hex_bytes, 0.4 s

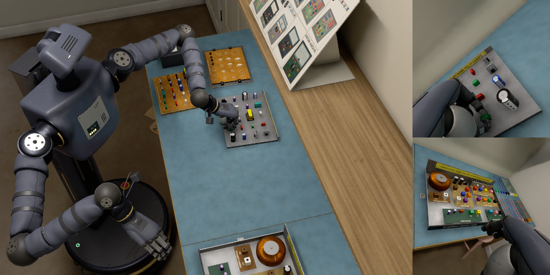R -232 1262 653, 0 100 0, 87 0 -50, 96, tips 15 -12 123, 21 106 124, 4 106 125, -13 107 122, -28 104 102. L 21 1461 1263, 6 100 2, -98 6 -17, 0, tips 15 -36 124, 17 -55 125, 6 -44 71, -10 -40 63, -21 -39 57. Base. Camera 1486, -4 77 64, 100 6 0

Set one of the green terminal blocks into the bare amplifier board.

8008008008008008000008008008008008008008008008008008008008008008007E87DB68B800800800FFF7FD80380C8008008008007FF7DC8018027E17FB7FF7E5800800800
